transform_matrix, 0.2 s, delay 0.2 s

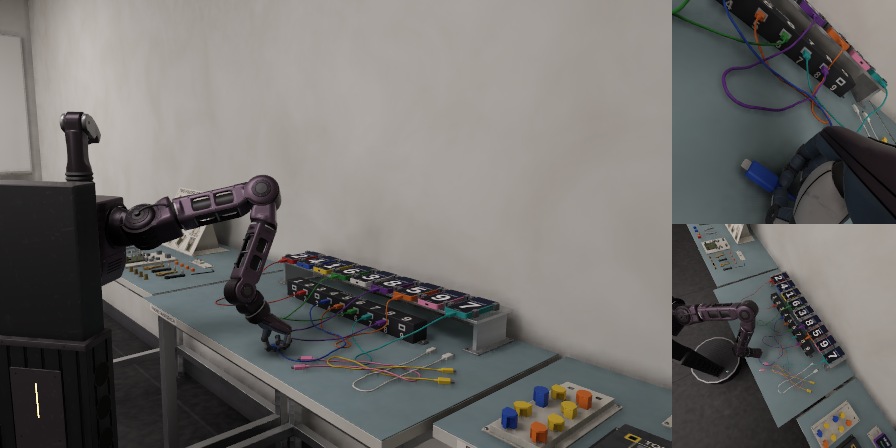R 82 -507 -1, 0 1 -100, 50 -87 0, 0, tips 15 31 90, 16 44 92, 5 37 56, -8 33 50, -18 33 45. Base. Camera -1248 -878 569, 97 16 -17, 17 -99 1
matrix: 0.867 0.498 0.005 0.082 0.498 -0.867 0.005 -0.507 0.007 -0.002 -1.000 -0.001; gripper: 0.000; thumb: 0.015 0.031 0.090; index: 0.016 0.044 0.092; middle: 0.005 0.037 0.056; ring: -0.008 0.033 0.050; little: -0.018 0.033 0.045
base: 0.000 0.000 0.000

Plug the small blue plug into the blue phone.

matrix: 0.867 0.499 0.004 0.082 0.499 -0.867 0.005 -0.506 0.006 -0.002 -1.000 0.029; thumb: 0.016 0.044 0.083; index: 0.019 0.031 0.083; middle: 0.005 0.038 0.053; ring: -0.008 0.034 0.048; little: -0.018 0.034 0.043
